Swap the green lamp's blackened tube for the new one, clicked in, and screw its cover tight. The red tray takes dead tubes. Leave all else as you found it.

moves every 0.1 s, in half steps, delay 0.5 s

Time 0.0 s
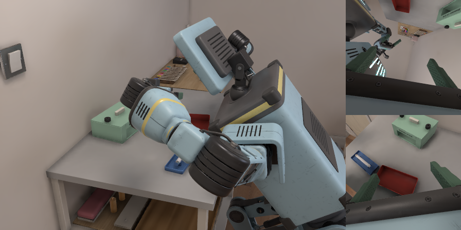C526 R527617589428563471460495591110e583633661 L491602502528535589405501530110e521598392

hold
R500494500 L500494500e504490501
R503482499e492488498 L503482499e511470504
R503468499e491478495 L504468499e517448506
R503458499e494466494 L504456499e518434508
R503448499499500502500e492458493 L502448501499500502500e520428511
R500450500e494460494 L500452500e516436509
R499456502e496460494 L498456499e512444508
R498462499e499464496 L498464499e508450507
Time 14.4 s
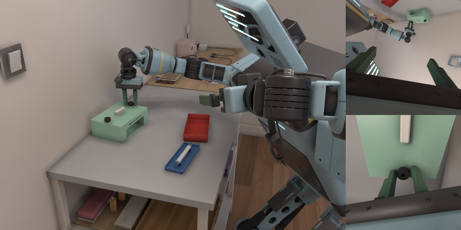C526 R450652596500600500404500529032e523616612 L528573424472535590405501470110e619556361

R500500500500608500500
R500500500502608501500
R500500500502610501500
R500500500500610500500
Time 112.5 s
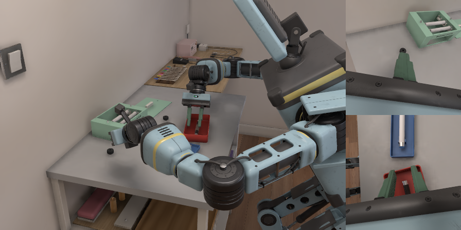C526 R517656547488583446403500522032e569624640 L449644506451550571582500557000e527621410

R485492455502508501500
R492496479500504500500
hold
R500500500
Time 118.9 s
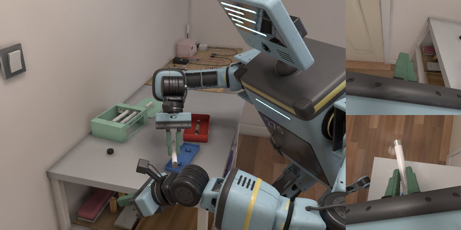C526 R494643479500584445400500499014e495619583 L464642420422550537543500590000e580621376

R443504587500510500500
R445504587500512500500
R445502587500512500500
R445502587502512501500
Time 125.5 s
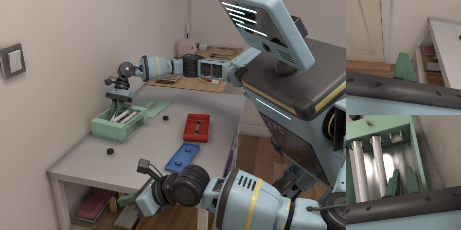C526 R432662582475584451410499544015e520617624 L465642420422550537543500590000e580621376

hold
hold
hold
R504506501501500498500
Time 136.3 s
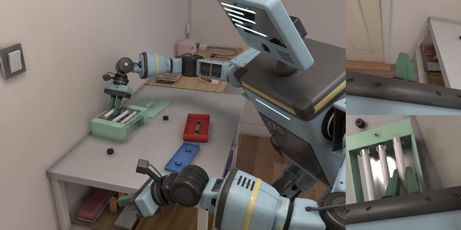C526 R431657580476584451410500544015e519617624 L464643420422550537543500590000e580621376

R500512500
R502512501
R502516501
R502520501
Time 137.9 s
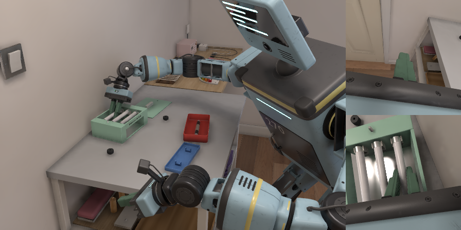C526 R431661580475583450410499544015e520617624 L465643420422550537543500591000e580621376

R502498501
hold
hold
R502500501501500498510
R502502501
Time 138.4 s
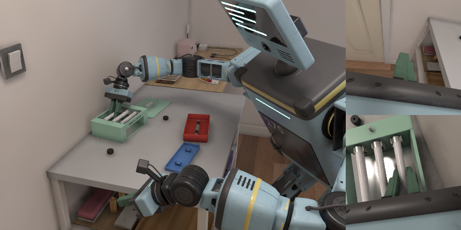C526 R431661580475583450410499544015e520617624 L464643420422550537543500590000e580621376

hold
R500502500
hold
hold
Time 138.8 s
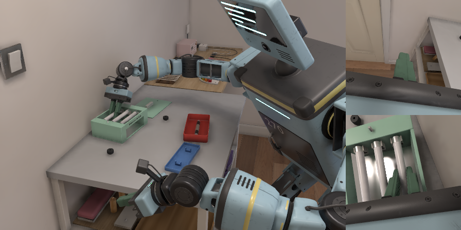C526 R431661580476583451410500544015e520617624 L464643420422550537543500590000e580621376

hold
hold
R500474500
R500444500
R503424499500508500500
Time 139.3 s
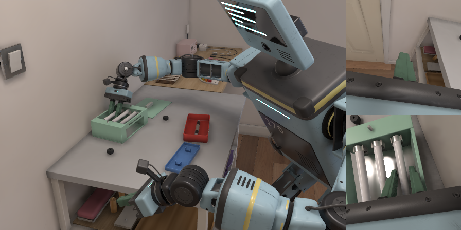C526 R431661580476584451410500544025e519617623 L464643420422550537543500590000e580621376

R503424497502518501500
R506448496501528503500
R508478494499534502500
R508492494498536499500
R509494492500538500500
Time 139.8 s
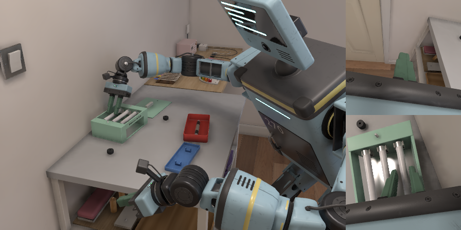C526 R432651580475584451411500546025e519615624 L464643420422550537543500590000e580621376

R509494492499538502500
R510492495499538502500
R509492497500538500500
R510494495500538500500
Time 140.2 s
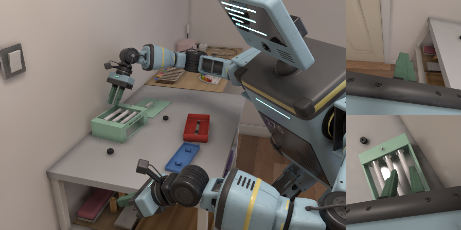C526 R433644579465584458422499563025e523612627 L464643420422550537543500590000e580621376

R510494495499538502500
R510492495499538502500
R512492495500536500500
R512492495500536500500
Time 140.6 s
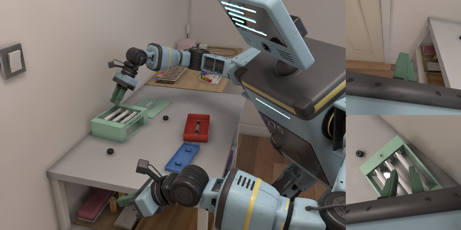C526 R435642577454583469443499582025e527611630 L464643420422550537543500590000e580621376

R512492495499538502500
R512492495499538502500
R512494495500538500500
R512494495500538500500e480500485
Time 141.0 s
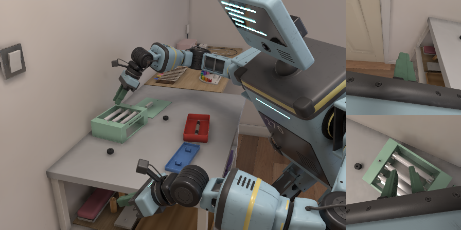C526 R437640576446583483469499595025e527610630 L464643420422550537543500590000e580621376

R512492495500538500500
R514492496499538502500
R514494496499536502500
R513492498500534500500
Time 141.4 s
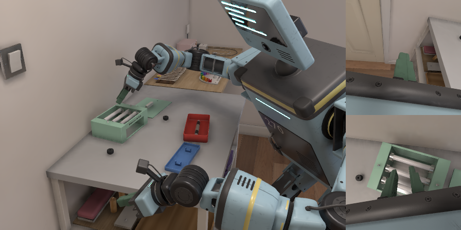C526 R440639575443582499497499600025e525611629 L464643420422550537543500590000e580621376

R511494497500528500500
R507496498500520500500
R505498497500510500500
hold
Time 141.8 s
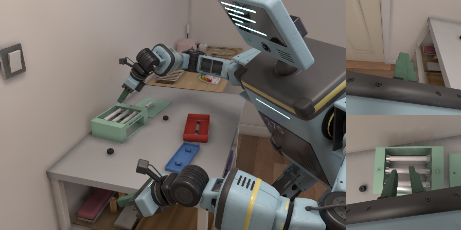C526 R443637574445582515526500597025e520611625 L464643420422550537543500590000e580621376

hold
hold
hold
R498502499
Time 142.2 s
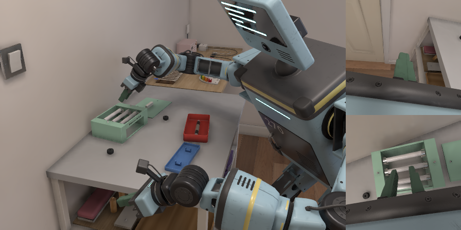C526 R445636574448582525543500590025e516612621 L464643420422550537543500590000e580621376

hold
R500502500
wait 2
R510504522500500500540
R522508549500500500540
R536512572500500500540
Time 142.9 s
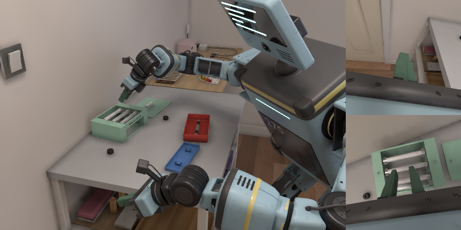C526 R445636574448582525543500590025e516613621 L464643420422550537543500590000e580621376

R542516585500500500534
R544516592
R543518594
R544522592499500497500
R543528589
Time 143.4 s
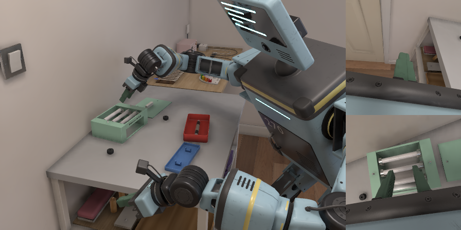C526 R448638581448582525543500590053e524611628 L464643420422550537543500590000e580621376

R543532589e589468522
R541536587e585474517
R541542582e575476509
R536546577
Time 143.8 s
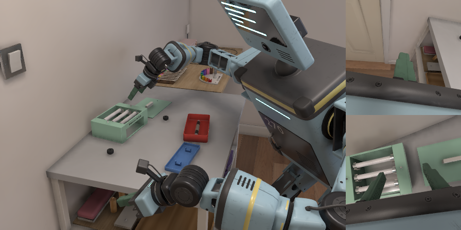C526 R457641598448581525543500590080e540605638 L464643420422550537543500590000e580621376

R529538562
R521528540
R510516520
hold
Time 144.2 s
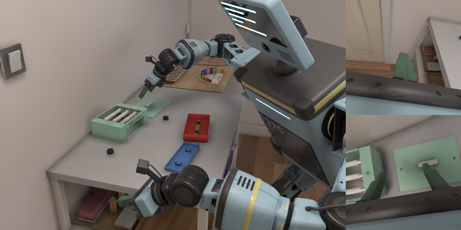C526 R466648618448582525543500590080e560597643 L464643420422550537543500590000e580621376

hold
hold
hold
R491516501
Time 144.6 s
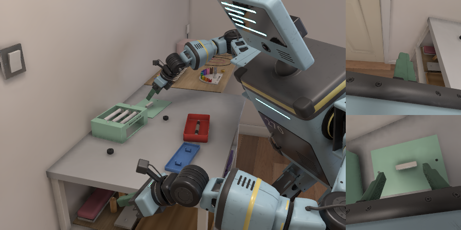C526 R472656632448582525543500590080e571593644 L464643420422550537543500590000e580621376

R484532505
R479544508
R480546508
R486540506
R490528505
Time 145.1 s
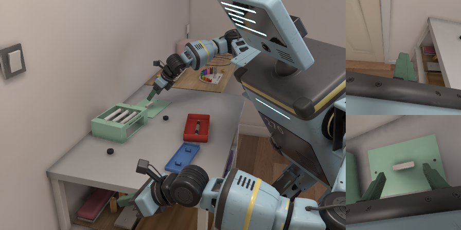C526 R472658633448582525544500590080e570593644 L464643420422550537543500590000e580621376

R495514503
hold
hold
hold
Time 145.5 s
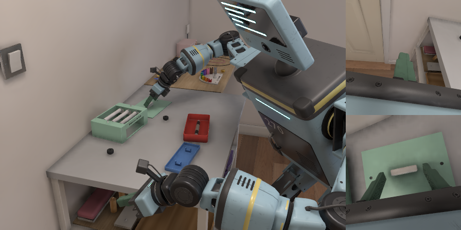C526 R468666634448582525543500590080e566595644 L464643420422550537543500590000e580621376

hold
hold
hold
R500498500
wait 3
R500500500500500500460
R500500500500500500460
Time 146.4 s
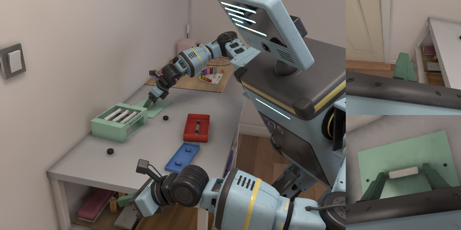C526 R467669635448582525544500590080e563596644 L464643420422550537543500590000e580621376

R500500500500500500460
R500500500500500500460
R500500500500500500490
R500500500500500500490
R500500500500500500490
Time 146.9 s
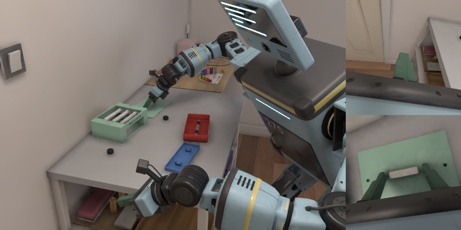C526 R467669635448582525544500590070e563596644 L464643420422550537543500590000e580621376

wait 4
R498476499
R498446499e516500503
R500420500
R497406495
R488410473
R474424450
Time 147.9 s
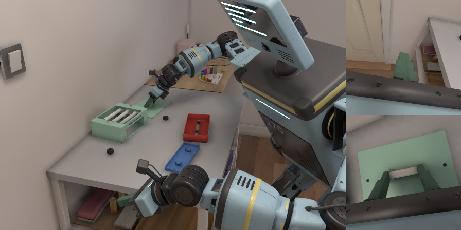C526 R467669635448582525544500590059e563596644 L464643420422550537543500590000e580621376

R464456428
R459484413
R457496406
R455498406
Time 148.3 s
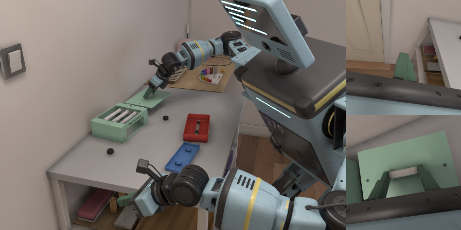C526 R467653634448582525544500590059e567595644 L464643420422550537543500590000e580620376

R455500406
R457500406
R457500406
R457500406
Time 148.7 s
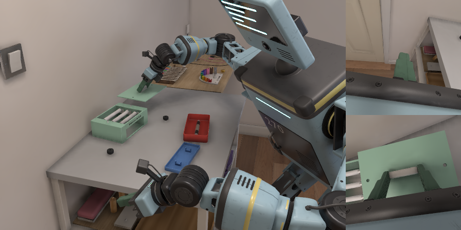C526 R460642619449582525544500590059e555598643 L464643420422550537543500591000e580620376

R457502411
R462506421
R477518448
R492528479
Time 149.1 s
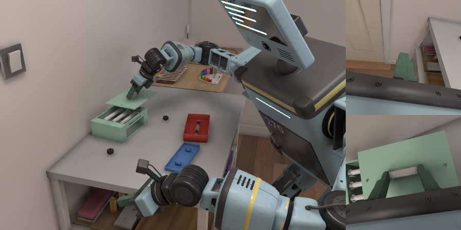C526 R450642598449582525544500590059e535606635 L464643420422550537543500591000e580620376

R499520496
R500506500
hold
hold
